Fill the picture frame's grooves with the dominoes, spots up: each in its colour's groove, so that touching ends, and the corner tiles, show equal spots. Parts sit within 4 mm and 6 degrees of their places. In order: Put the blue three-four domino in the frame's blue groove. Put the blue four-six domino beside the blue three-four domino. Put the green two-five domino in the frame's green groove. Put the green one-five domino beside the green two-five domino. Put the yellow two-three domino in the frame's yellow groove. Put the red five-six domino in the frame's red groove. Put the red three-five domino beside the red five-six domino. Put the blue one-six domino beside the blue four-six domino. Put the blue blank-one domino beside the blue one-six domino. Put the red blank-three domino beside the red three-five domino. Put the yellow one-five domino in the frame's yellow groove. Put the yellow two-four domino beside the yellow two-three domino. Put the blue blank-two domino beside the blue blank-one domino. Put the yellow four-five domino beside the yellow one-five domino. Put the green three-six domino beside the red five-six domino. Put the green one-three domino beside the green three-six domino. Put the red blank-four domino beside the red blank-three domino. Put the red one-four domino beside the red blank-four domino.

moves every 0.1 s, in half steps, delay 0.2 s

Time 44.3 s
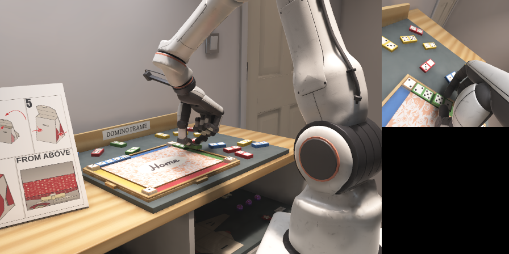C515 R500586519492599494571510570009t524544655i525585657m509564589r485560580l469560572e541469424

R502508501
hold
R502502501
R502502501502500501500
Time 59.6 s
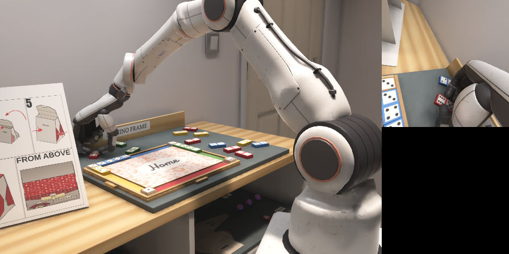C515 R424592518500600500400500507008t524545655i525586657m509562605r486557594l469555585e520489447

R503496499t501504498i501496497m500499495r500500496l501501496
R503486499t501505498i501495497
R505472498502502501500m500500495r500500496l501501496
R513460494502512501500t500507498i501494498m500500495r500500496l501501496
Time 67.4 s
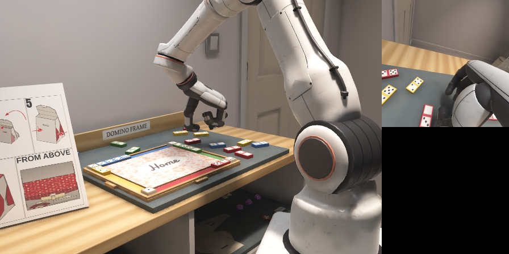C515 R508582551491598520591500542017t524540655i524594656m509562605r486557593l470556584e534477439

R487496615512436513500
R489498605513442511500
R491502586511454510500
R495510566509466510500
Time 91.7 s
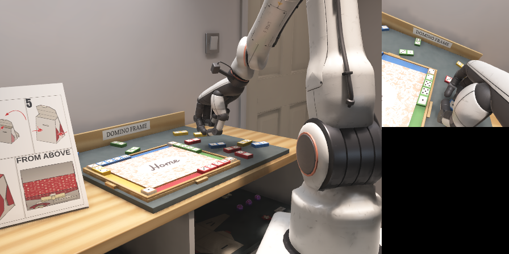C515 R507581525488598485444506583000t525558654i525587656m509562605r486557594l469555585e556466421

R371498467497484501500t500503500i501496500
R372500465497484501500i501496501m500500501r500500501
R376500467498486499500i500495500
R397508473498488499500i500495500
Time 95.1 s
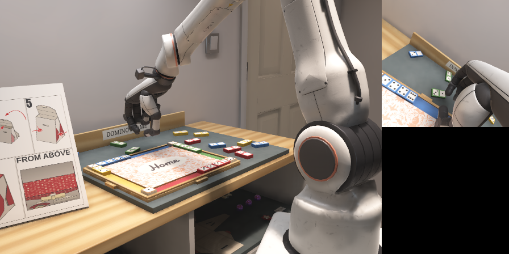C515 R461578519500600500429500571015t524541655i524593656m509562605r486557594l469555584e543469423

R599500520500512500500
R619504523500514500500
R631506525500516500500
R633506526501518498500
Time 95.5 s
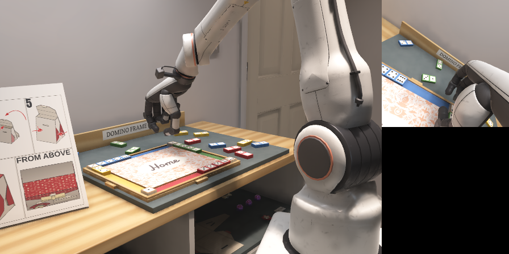C515 R479578522500600500435500576017t524540655i524594656m509562605r486557594l469555584e548467420

R631508525499516497500
R633510526499516497500
R633510526499518497500
R633508526500518496500
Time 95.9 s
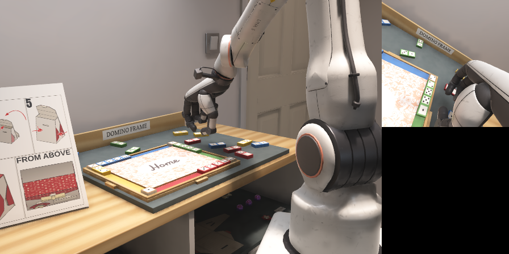C515 R507579528499600500445499583017t524540655i524594656m509562605r486557594l469555584e555465417

R631510525500516496500
R630514525501516496500
R617518524501514498500
R590528516499512497500
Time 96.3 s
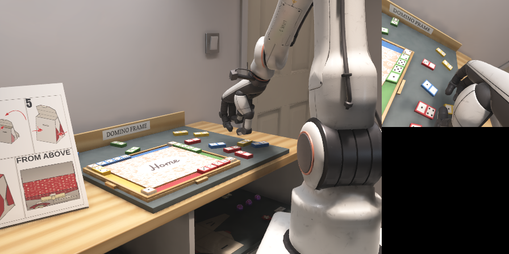C515 R536582534499600500456500590017t524540655i524594656m509562605r486557594l469555584e559465417

R562532512500508496500
R530528505
R510518502
hold
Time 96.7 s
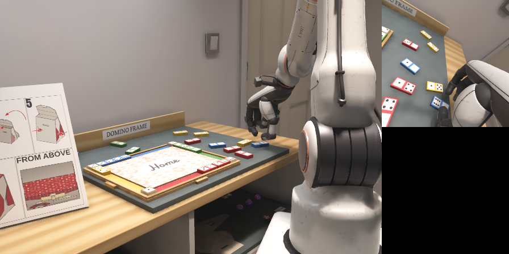C515 R553587538499600500462500593017t524540655i524594656m509562605r486557594l469555584e562467422

hold
hold
hold
hold
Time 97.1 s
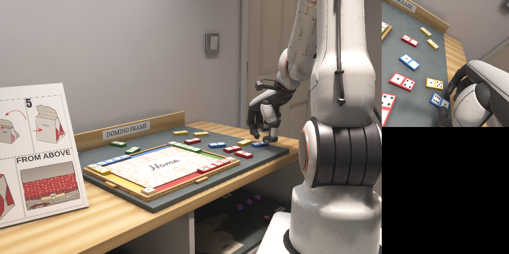C515 R554589538500600500462500593017t524540655i524594656m509562605r486557594l469555584e563467424

R496500499
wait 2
R499498497
hold
Rt500503500i500499500
R499502497
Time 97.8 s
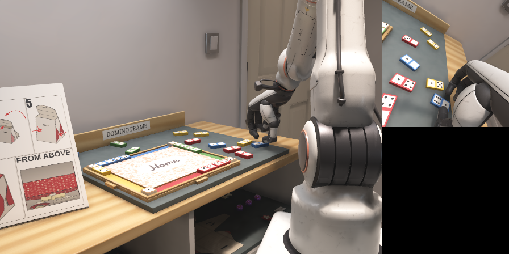C515 R553589538500600500462500593017t524540655i524594656m509562605r486557594l469555584e563467424

R499508497499500502500t500505499i500498499m500500498r500500498l501500498
R499512497t500501500i500498500m500500501r501500500l501500500
R501510498t500500499i500499499m500500499r500500499
R501506498t500502499i500497499m500500497r500501497l500501498
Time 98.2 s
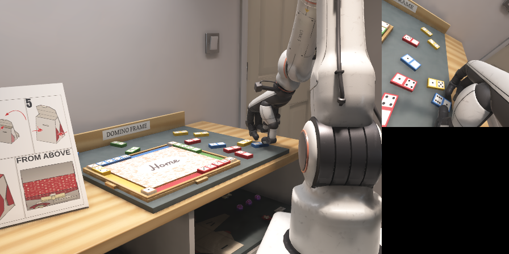C515 R553590538500600500462500593013t524543654i525593656m509562604r486557593l470555583e563467424

Rt500499500i500500501m500500501r500500501l500500501
Rt500499500i500500501m500500502r500500501l500500501
Rt500498501r500500502
Rt500500501i500499500
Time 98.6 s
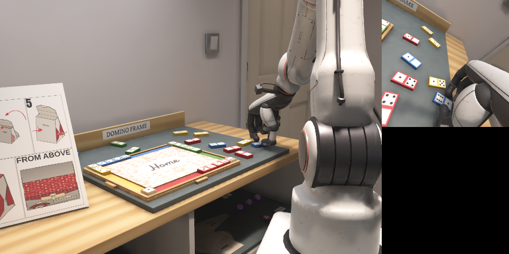C515 R553592538499600499462500593012t524544654i525592656m509561604r486557593l470556583e563468425

Rt500504501i500496500
Rt500505500
Ri500496500
Rt500502500i500495500
Rt500502500i501495500
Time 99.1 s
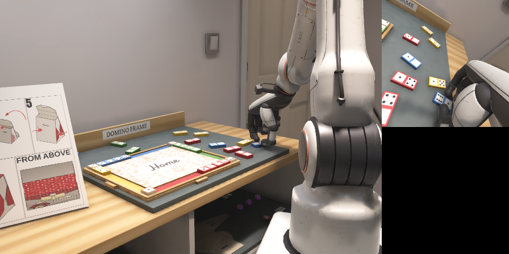C515 R553592538499600500462500593008t524546655i525589657m509562605r486557594l469555584e563468425

Rt500498499i500499499
Rt501501498i501497498m500500498r500500498l501500498
Rt501504497i501495497m500499495r500500496l501501496
Rr500500496
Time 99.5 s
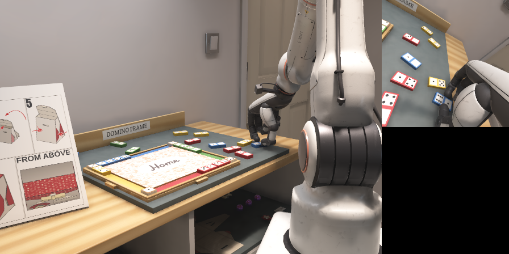C515 R553592538499600500462500593007t524546655i525587657m509562605r486557594l470555584e563468425

Rt501506498i501494498m500500495r500500496l501501496
R498488499m500500495r500500496l501501497
R496474499r500500496l501501497
R479460494501498498500m500500496r500501496l500501497
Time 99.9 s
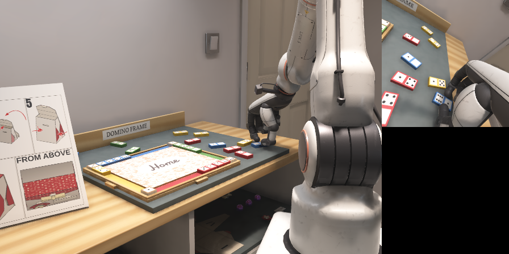C515 R553592538499600499462500593007t525546654i525587657m509561599r486557588l470557579e563468425

R458452487499496497500m500500496r499501496l500501497
R427460479498492499500
R399474473498488499500m500501496r499501496l500501497
R380488468496486499500
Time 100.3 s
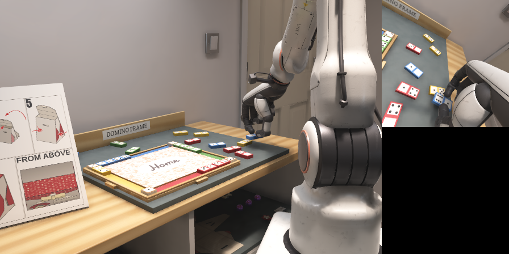C515 R547583536501600500460501592007t525546655i525587657m509561594r486558584l470558575e561466420

R370496465496484499500
R368498464496482500500m500502498r500502499l500501499
R368498464496484500500
R370500465496484500500
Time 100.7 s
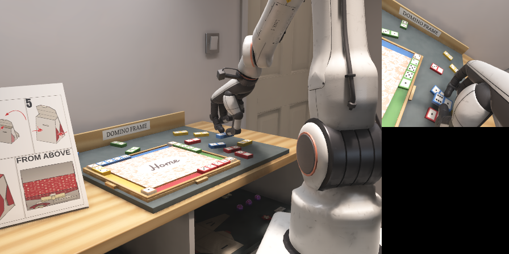C515 R521581529503600497451504587007t525546655i525587657m509562590r486559581l469559573e557465416

R366500463496484500500t500506498r500502499
R368498464496484500500
R366498463496484500500
R372500465497484501500
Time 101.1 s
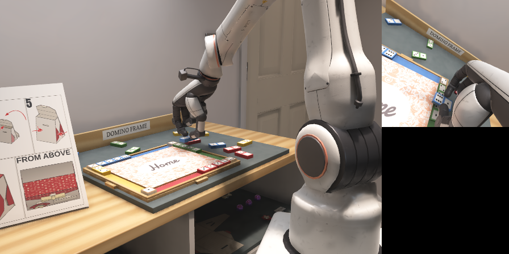C515 R493581521505600495441508580008t525546655i525587657m509564589r486561580l469560572e552466417

R378502466497484501500
R400510471497488501500
R427518479497490501500
R458520487
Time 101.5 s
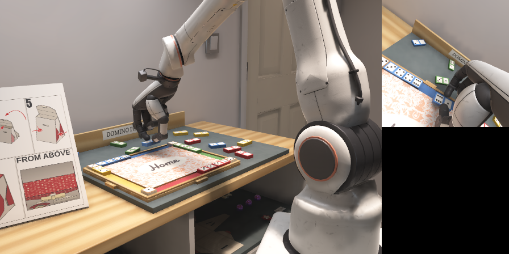C515 R466582514508599493432510573008t525546655i525587657m509564589r486561579l469560572e544468422

R483518494499498504500
R496510499
hold
hold
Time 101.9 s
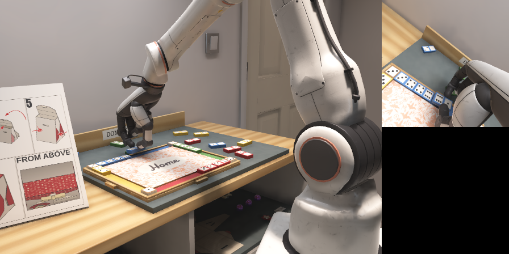C515 R457586511508599492429511570008t525546655i525587657m509564589r486561579l469560572e538470425

hold
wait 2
R504498500
hold
hold
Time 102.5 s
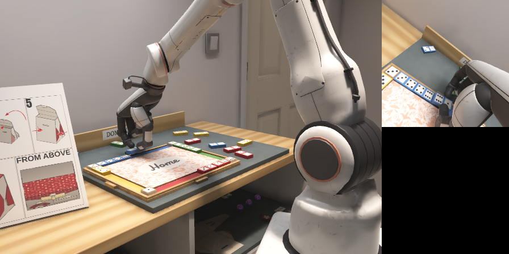C515 R457586511508599492429511570008t525546655i525587657m509564589r486561579l469560572e538471426

R503498499
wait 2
R503502499499504502500
R504506500496510505500
R504508500496508505500
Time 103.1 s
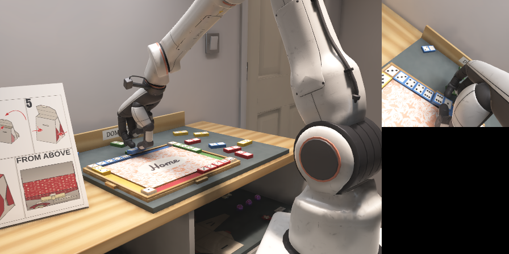C515 R458586511507599492430511570008t525546655i525587657m509564589r486561579l469560572e538470426

R502508501
R500506500
R500504500
R498502499
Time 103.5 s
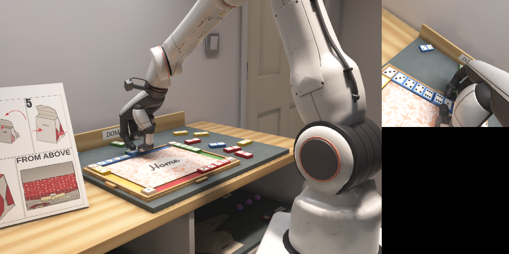C515 R458588511505599490432510573008t525546655i525587657m509564589r486561579l469560572e538471426

R498502499
R499502497503500503500
R501502496508500507500
R504500495509500510500
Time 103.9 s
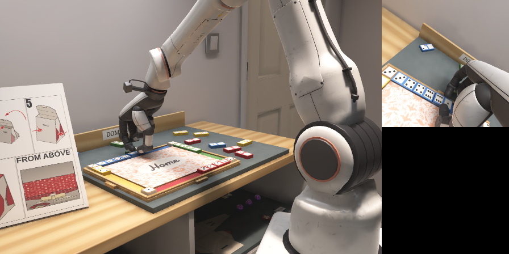C515 R457589512504599490432510573008t525545655i525586657m509564589r486561579l469560572e537471427

R504500495509500510500
R503500497506500507500
R503498499503500503500
hold
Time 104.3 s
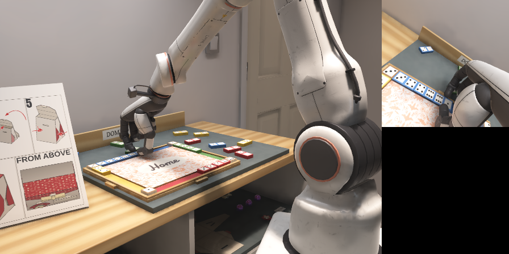C515 R457590511498600497432501573008t524545655i525586657m509564589r486561579l469560572e539470425

hold
R501500498t501506498
Rt500502499i500498499
R503490499t500499500i500501500
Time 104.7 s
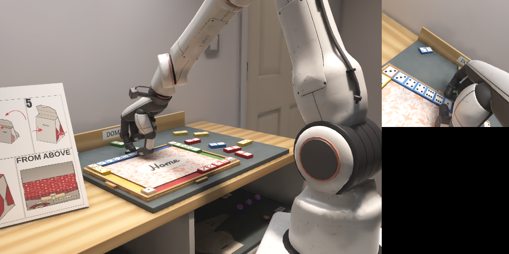C515 R457590511497600497432500573008t524545655i525586657m509564589r486561579l469560572e540470424

R506478500500502500500
R523468508500504500500t500498500i500502500
R543468516500508500500t500495500i499505500m500499504r500499502l500499502
R571476526501514498500i499506500m500498509r500500505l501497507
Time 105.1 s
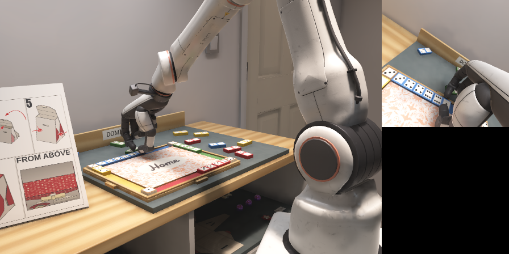C515 R458587512497600497433500574009t524545655i525587657m509564589r486561579l469560572e541469423

R596486540501520498500m500497511r500499506l500498505
R611496545501524498500m500499510r500495507l501498507
R619498548501526496500m500500507r500496506l501498505
R624500550501526496500r500498506
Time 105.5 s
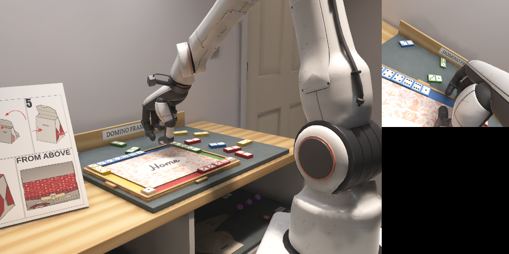C515 R475583519497600498442500582016t524540655i524593657m509561599r486560585l469557578e547467420

R622500552501526496500m500500503r500501505l501500502
R617504548502524494500i500500499r500500503l501500502
R610508543502522494500r500500502
R591518536502518494500
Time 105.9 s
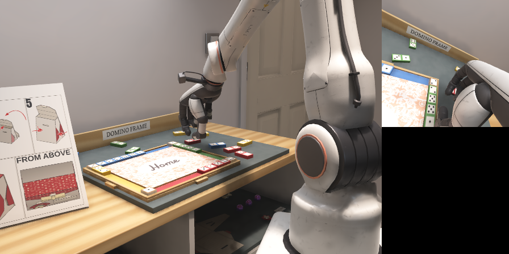C515 R501583530497600499459500591016t524540655i524593657m509561605r486557593l470556583e552466419

R565528526501514496500
R536528513501508496500
R515520506
R504510501
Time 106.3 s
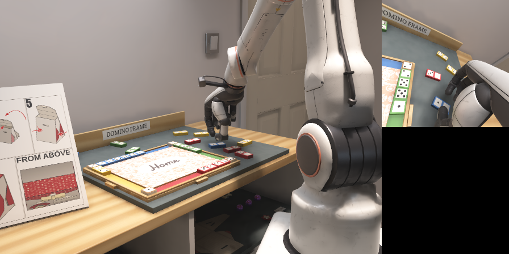C515 R518587537499600499471500596016t524540655i524593656m509561605r486557594l470555584e554467422

hold
hold
hold
hold
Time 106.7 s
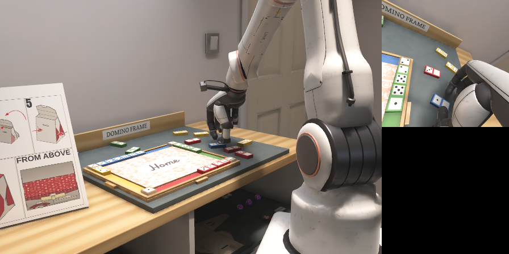C515 R519589538500600500471500596016t524540655i524593656m509561605r486557594l470555584e554467424

hold
R499500497
hold
hold
hold
